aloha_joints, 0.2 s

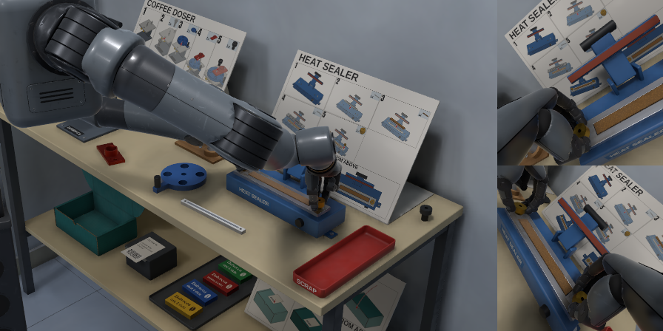R joints 50 50 -83 90 52 -25 22, 589 -113 73, 0 0 -100, 71 71 0, 14, tips 18 30 123, 25 60 123, 6 63 124, -14 43 57. L joints 5 12 -42 95 -24 -78 75, 506 99 73, 2 -2 -100, -89 -46 -1, 16, tips 17 -32 122, 25 -65 124, 6 -63 123, -14 -43 56. Torso joints 777. Base. Camera -169 -1378 1001, 37 79 -50, 91 -41 2
[0.082, 0.208, -0.735, 1.661, -0.418, -1.357, 1.309, 0.16, 0.017, -0.032, 0.122, 0.025, -0.065, 0.124, 0.006, -0.063, 0.123, -0.014, -0.043, 0.056, 0.877, 0.875, -1.452, 1.562, 0.899, -0.431, 0.381, 0.15, 0.018, 0.030, 0.123, 0.025, 0.060, 0.123, 0.006, 0.063, 0.124, -0.014, 0.043, 0.057, 0.777, 0.000, 0.000, 0.000]

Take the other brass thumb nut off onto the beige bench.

[0.164, 0.183, -0.776, 1.583, -0.411, -1.519, 1.535, 0.01, 0.021, -0.053, 0.115, 0.024, -0.053, 0.121, 0.006, -0.055, 0.119, -0.013, -0.042, 0.057, 1.015, 0.858, -1.539, 1.472, 1.474, -0.401, -0.241, 0.01, 0.017, 0.052, 0.115, 0.024, 0.052, 0.121, 0.006, 0.051, 0.119, -0.013, 0.043, 0.057, 0.776, 0.000, 0.000, 0.000]
